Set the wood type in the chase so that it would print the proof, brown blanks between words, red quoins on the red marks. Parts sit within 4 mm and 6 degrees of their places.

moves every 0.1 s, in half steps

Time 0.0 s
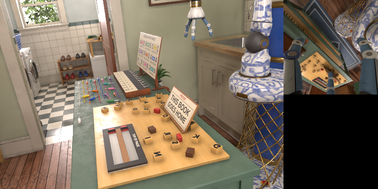C520 R572545577500600500557500417142t500418647i571541647m429541647e648475558

R496502501
Rt500506500i495497500m505497500
R500496500t500512500i490494500m510494500
R498496499t500511500i490494500m510494500
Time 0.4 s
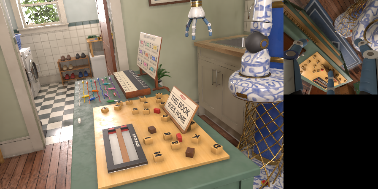C520 R573545577499600500556501417130t500427647i563537647m437537647e649475558

Rt500509499i491495499m509495499
Rt500506500i491495500m509495500
Rt500505500i490495500m510495500
Rt500506500i490494500m510494500
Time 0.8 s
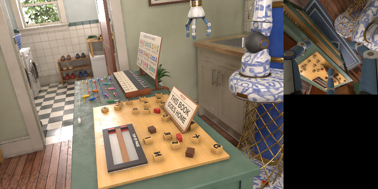C520 R572544576499600500557501418108t500435647i552530647m448530647e648475558

Rt500507500i490494500m510494500
R493502502t500508500i490494500m510494500
R491504504t500508500i490494500m510494500
Rt500508500i490494500m510494500
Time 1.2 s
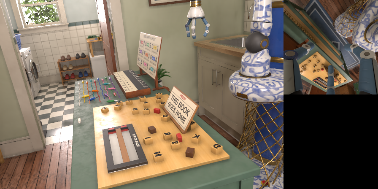C520 R571545577499600500557500418084t500445647i541524647m459524647e648475558

Rt500508500i490494500m510494500
R496502501t500509500i489494500m511494500
Rt500510500i490494500m510494500
Rt500512500i495497500m505497500
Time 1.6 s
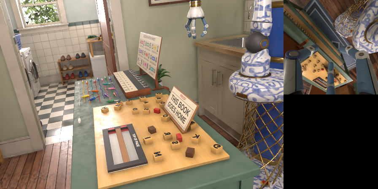C520 R571545577499600500557500418058t500456647i529517647m471517647e647475558

Rt500512500i497498500m503498500
hold
Rt500505498i490494497m510494497
Rt500502500i499500500m501500500
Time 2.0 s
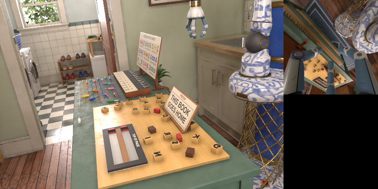C520 R571545577499600500557501418043t500466646i524514646m476514646e647475558

Rt500504499i496498499m504498499 B502501499
Rt500509498i493496497m507496497 B507505494
Rt500502501i503502501m497502501 B515510488
Rt500499501 B523516482
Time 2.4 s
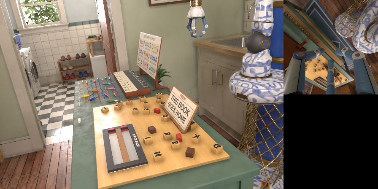C520 R571544574499600500554501416037t500471646i522513645m478513645e646475555

B530521476
B535524470
B539526464
B542529460
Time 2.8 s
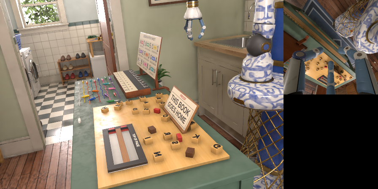C520 R564545564499600500546501411046t500469646i527516647m473516647e634475538

B545531458
B546532458
B549530454
B550530455
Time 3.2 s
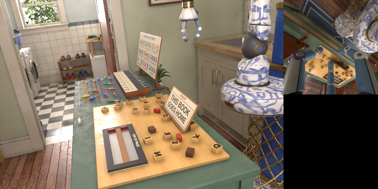C520 R556545554499600500534500406046t500469646i527516647m473516647e624475518

B548531459
B542529465
B536525469
B531522473
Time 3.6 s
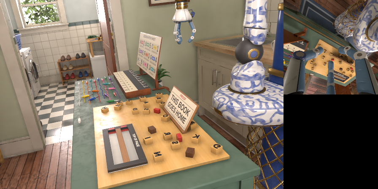C520 R547545543499600500524500403046t500469646i527516647m473516647e610475500

B525518478
B518513484
B511508490
hold
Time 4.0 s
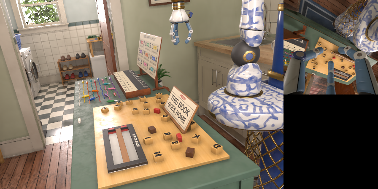C520 R543545539499600500520500402046t500469646i527516647m473516647e603475492

hold
hold
hold
R495504497
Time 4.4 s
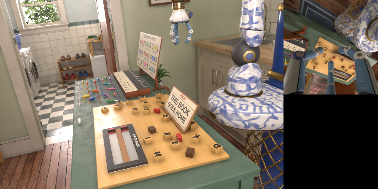C520 R543545539499600500520500402046t500469646i527516647m473516647e603475492

E505509
E517530
E529552
E533560
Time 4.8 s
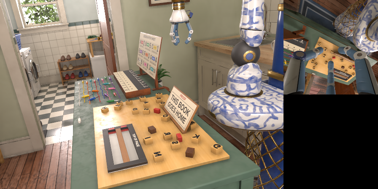C520 R543545539499600500520500402046t500469646i527516647m473516647e604475492

E525547
hold
hold
hold
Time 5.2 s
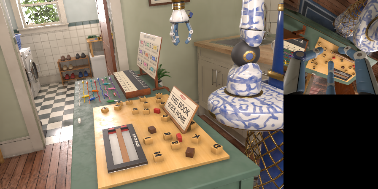C520 R543545539499600500520500402046t500469646i527516647m473516647e604475492

hold
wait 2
R490502498
R480506490500498500500
R456514472500492500500
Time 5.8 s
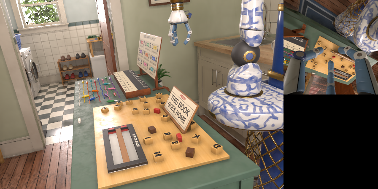C520 R541546537499600500521500402046t500469646i527516647m473516647e603475492

R434522454500490500500
R414532440500488500500
R402542432500486500500
R396552430500486500500
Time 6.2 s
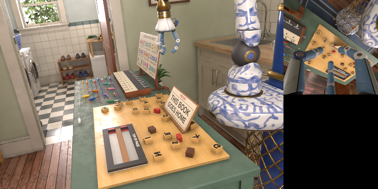C520 R522554524500600500531500405046t500469646i527516647m473516647e591475492

R396554428500488500500
R396552428498488500500
R398546430498486502500
R406538436500486502500
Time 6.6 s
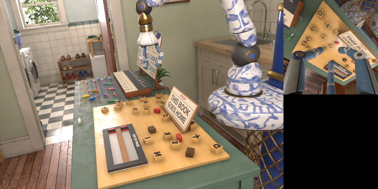C520 R500564508501600500540500409046t500469646i527516647m473516647e571479489

R420526446500490502500
R446514464498494502500
R472506484500496502500
R486502496500498502500
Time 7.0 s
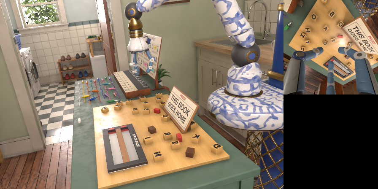C520 R491567501500600500545500411046t500469646i527516647m473516647e561483487

hold
hold
hold
hold
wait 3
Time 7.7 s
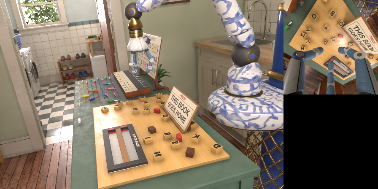C520 R491567501500600500545500411046t500469646i527516647m473516647e561483487

R496500498
hold
R496500498
hold
hold
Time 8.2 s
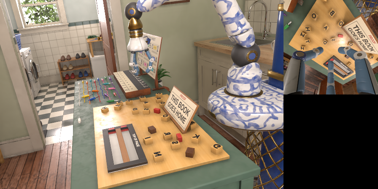C520 R491567501500600500545500411046t500469646i527516647m473516647e561483487

R500502494500508500500
R508504484500520500500
R526506462502544500500
R544512438502568500500
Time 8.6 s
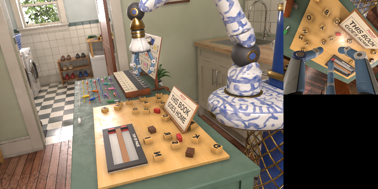C520 R494568497500600500528500404046t500469646i527516647m473516647e564482485

R560518416502586500500
R568526402502596498500
R570534396502600498500
R570542394502600498500
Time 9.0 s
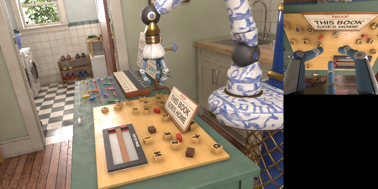C520 R509573476500600502460502408046t500469646i527516647m473516647e576478482

R570548392500598498500
R568550390500600498500
R566550388500600498500
R566550386500600498500
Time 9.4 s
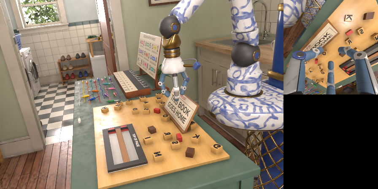C520 R525583452502600502408503460046t500469646i527516647m473516647e579478477

R564544386498598498500
R562540384498598498500
R560540384498600498500
R556544386498600498500
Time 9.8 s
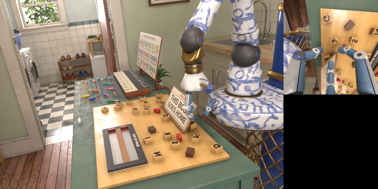C520 R539593427504600500406504533046t500469646i527516647m473516647e577480468

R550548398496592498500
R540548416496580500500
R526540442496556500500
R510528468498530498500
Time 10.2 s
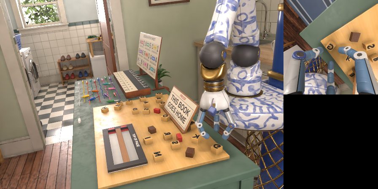C520 R549602410503600497440504580046t500469646i527516647m473516647e576484456

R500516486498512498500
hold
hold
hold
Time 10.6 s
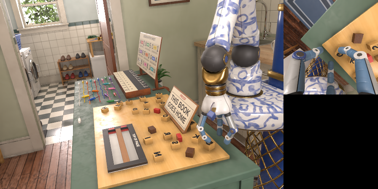C520 R549604408503600496444506583046t500469646i527516647m473516647e576485454

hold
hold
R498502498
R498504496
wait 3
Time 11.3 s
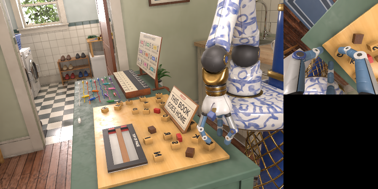C520 R549604408503600496444506583046t500469646i527516647m473516647e576485454

R494486500
R490466504502500502500
R480444512504500502500
R468426516504502502500
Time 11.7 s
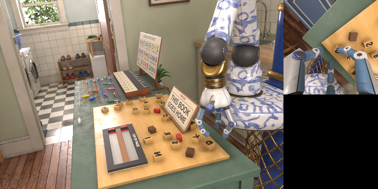C520 R548596409502600497444504583046t500469646i527516647m473516647e578483458

R462418520506502504500
R466422520506500504500
R474438512
R484458504
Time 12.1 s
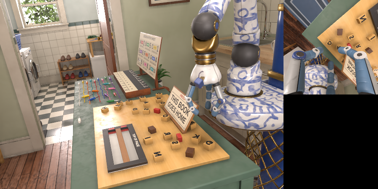C520 R541580413500600499444501583046t500469646i527516647m473516647e582479466

R492480500502500500500
hold
hold
hold
hold
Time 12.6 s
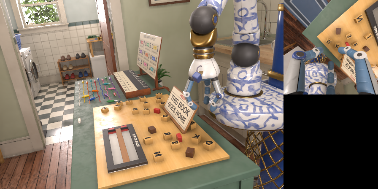C520 R540577414500600500444500583046t500469646i527516647m473516647e582479466

R498512498
R502528498500498498500
R506560496498496498500
R510592496496494496500
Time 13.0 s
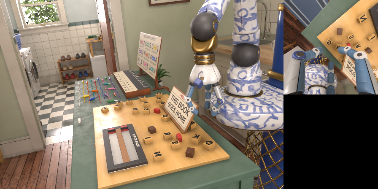C520 R541583414500600499443501582046t500469646i527516647m473516647e581480464

R512606496496494496500
R512604498496496496500
R510572498496496498500e512500490
R504538498e524492504
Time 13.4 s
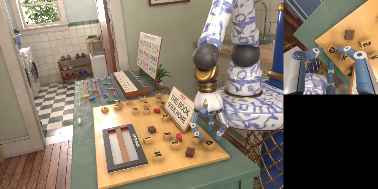C520 R544604413503600497440504580046t500469646i527516647m473516647e575485456

R500516498e528486514
hold
hold
hold
hold
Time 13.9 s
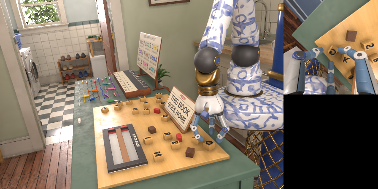C520 R545605413503600497440505580046t500469646i527516647m473516647e574485455

R500510496498502498500
R504520494498504498500
R502530494
R500534494500502500500t500503500i497498500m503498500
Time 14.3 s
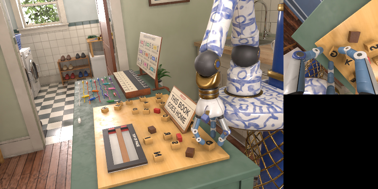C520 R546609413504600496441506581046t500469646i527516647m473516647e573487453

R498526496t500508500i492495500m508495500
R498516498t500512500i489493500m511493500
Rt500504500i498498499m502498499
Rt500502499i495497497m505497497
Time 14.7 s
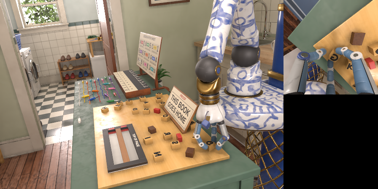C520 R546612412504600495442506581030t500478647i521511648m479511648e571488451

Rt500501498i493498496m507498496
Rt500504498i491496497m509496497
Rt500504499
hold
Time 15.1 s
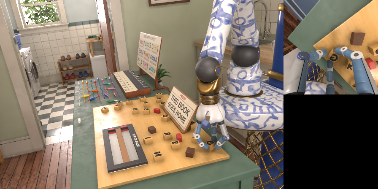C520 R546612412503600495442506581027t500481645i521509646m479509646e571488451

Rt500501500
hold
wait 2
R496492500
R494478500500496500500
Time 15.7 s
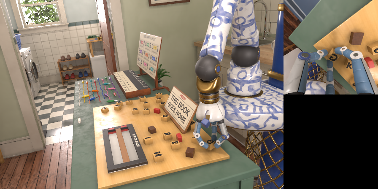C520 R546611412503600495441506581026t500482645i521508646m479508646e572488452

R486466498500484500500
R472460496502468498500
R446468494504440498500
R418480494506414498500
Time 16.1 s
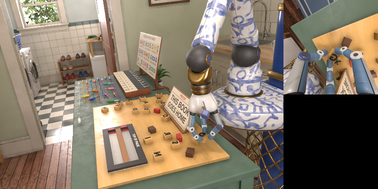C520 R538603412505600499417505556026t500482645i521508646m479508646e571487455

R402492492506400500500
R394498492504396500500
R390502494506394502500
R388504494506394502500
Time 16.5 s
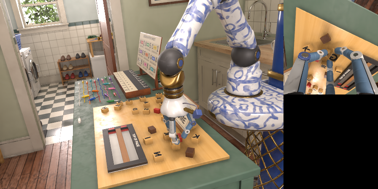C520 R515602411503600507402504481026t500482645i521508646m479508646e557495452

R386502492504394504500
R384502490502394506500
R382502490502392506500
R380502488502394506500
